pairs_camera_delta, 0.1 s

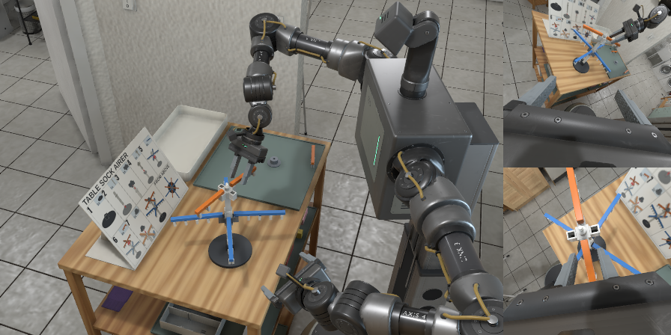R -42 31 1609, -33 91 26, -76 -42 50, 38. L 79 249 1216, -34 -11 93, 76 -62 20, 110. Base. Camera 1368, -1 -76 -65

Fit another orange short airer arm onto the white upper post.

R: position x=+10 y=-26 z=-4 rotation rx=+0.5 ry=-0.1 rz=-0.7 | L: position x=+0 y=+0 z=+0 | base forward=+0 left=+0 turn_left=+0.0
